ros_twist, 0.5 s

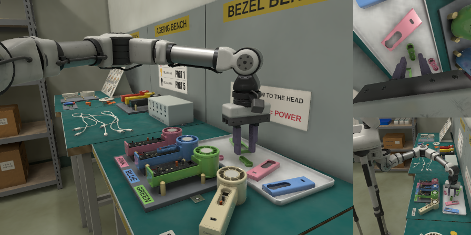R 729 -248 43, 0 0 -100, -83 55 0, 32. Base. Camera 182 -522 290, 70 66 -26, 68 -73 -4

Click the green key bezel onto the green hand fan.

twist: {linear: {x: 0.002, y: -0.001, z: -0.045}, angular: {x: -0.01, y: 0.01, z: 0.01}}
gripper: {position: 0.032}
cmd_vel: {linear: {x: 0.000, y: 0.000}, angular: {z: 0.000}}
